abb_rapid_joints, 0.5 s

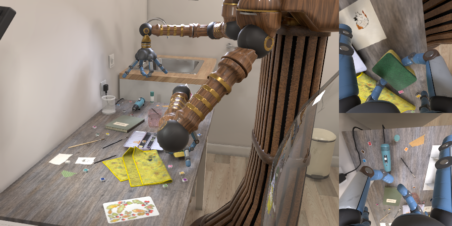R joints 87 82 -91 96 81 -90 -114, 561 -661 214, 0 0 -100, -55 84 0, 21, tips 0 -20 163, 144 0 160, 0 20 163, -146 0 157. L joints 40 51 -118 131 43 -98 115, 339 13 20, 0 0 -100, -95 -30 0, 49, tips 0 35 166, 139 0 164, 0 -34 164, -138 0 164. Torso joints 345. Base. Camera 342 1567 749, 3 -95 -33, -100 -4 3
T_ROB_R: MoveAbsJ [87.1,81.5,-90.9,95.8,81.4,-90.0,-114.4], vmax, fine, tool0;
T_ROB_R: g_MoveTo 20.5;
T_ROB_R: Set_thumb [0.0,-20.2,162.6];
T_ROB_R: Set_index [143.5,0.0,159.8];
T_ROB_R: Set_middle [-0.1,19.9,162.8];
T_ROB_R: Set_ring [-145.9,0.0,157.5];
T_ROB_L: MoveAbsJ [40.1,50.7,-117.7,130.9,43.5,-98.2,114.7], vmax, fine, tool0;
T_ROB_L: g_MoveTo 49.3;
T_ROB_L: Set_thumb [0.0,35.2,165.6];
T_ROB_L: Set_index [138.7,0.0,163.6];
T_ROB_L: Set_middle [0.2,-33.7,163.7];
T_ROB_L: Set_ring [-138.2,0.1,163.8];
Set_torso [345.2];
Set_base [0.0,0.0,0.0];

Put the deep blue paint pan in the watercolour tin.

T_ROB_R: Set_thumb [0.0,-19.9,161.9];
T_ROB_R: Set_index [147.4,0.0,155.9];
T_ROB_R: Set_middle [-0.1,19.8,162.4];
T_ROB_R: Set_ring [-146.4,0.0,157.5];
T_ROB_L: MoveAbsJ [40.1,50.8,-117.0,131.7,44.0,-99.1,114.9], vmax, fine, tool0;
T_ROB_L: g_MoveTo 34.3;
T_ROB_L: Set_thumb [0.0,33.1,164.7];
T_ROB_L: Set_index [132.4,0.0,168.7];
T_ROB_L: Set_middle [0.2,-31.2,162.6];
T_ROB_L: Set_ring [-132.2,0.1,167.8];
Set_base [0.0,-0.1,0.0];
